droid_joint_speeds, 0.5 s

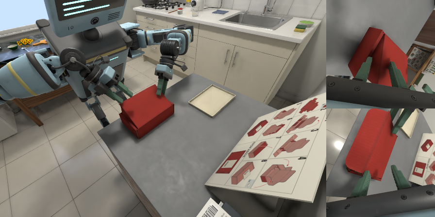R joints 142 43 -86 123 91 -66 -48, 484 -69 168, 37 45 -81, 62 53 58, 51. L joints 128 52 -85 120 94 -57 93, 505 102 102, 27 -57 -77, 31 -71 63, 41. Torso joints 293. Base. Camera 928 -247 532, -55 46 -70, 68 73 -5

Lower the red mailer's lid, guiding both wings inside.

[0.22, -0.38, -0.06, 0.01, -0.05, -0.27, 1.03, 0.54, 0.00, 0.00, 0.00, 0.00, -0.01, 0.01, 0.00, 0.60, 0.001, 0.000, 0.000, 0.000]
